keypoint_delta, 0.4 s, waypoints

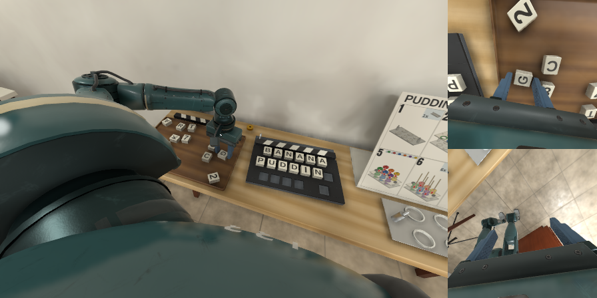R 409 262 -94, 0 100 1, 71 1 -70, 110. L -1 477 425, -1 100 0, -85 -1 52, 42. Base. Head 45 47. Camera 508, 0 74 68, 100 0 0

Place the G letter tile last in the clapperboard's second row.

L500506500500500500500500500 B500500500
